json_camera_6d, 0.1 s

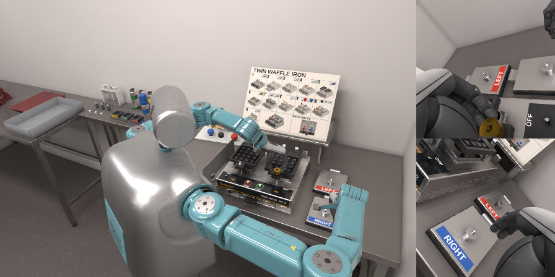R 425 270 991, 9 84 54, 29 -54 79, 96, tips 15 -24 117, 21 117 118, 4 117 118. L 274 125 1162, 13 91 40, -96 22 -18, 20, tips 14 -29 124, 24 -63 125, 6 -65 125. Base. Camera 909, -9 -84 -54
{"right": {"position": [0.425, 0.270, 0.991], "rotation": [-0.954, -0.081, 0.289, 0.286, -0.539, 0.792], "gripper": 0.096, "thumb": [0.015, -0.024, 0.117], "index": [0.021, 0.117, 0.118], "middle": [0.004, 0.117, 0.118]}, "left": {"position": [0.274, 0.125, 1.162], "rotation": [0.248, 0.365, -0.897, -0.960, 0.217, -0.177], "gripper": 0.020, "thumb": [0.014, -0.029, 0.124], "index": [0.024, -0.063, 0.125], "middle": [0.006, -0.065, 0.125]}, "base": [0.000, 0.000, 0.000]}

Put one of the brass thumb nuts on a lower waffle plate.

{"right": {"position": [0.425, 0.270, 0.991], "rotation": [-0.954, -0.081, 0.289, 0.285, -0.539, 0.792], "gripper": 0.096, "thumb": [0.014, -0.023, 0.117], "index": [0.021, 0.117, 0.118], "middle": [0.004, 0.118, 0.119]}, "left": {"position": [0.274, 0.127, 1.163], "rotation": [-0.047, 0.412, -0.910, -0.991, 0.097, 0.095], "gripper": 0.005, "thumb": [0.014, -0.043, 0.120], "index": [0.023, -0.058, 0.123], "middle": [0.006, -0.056, 0.122]}, "base": [0.000, 0.000, 0.000]}
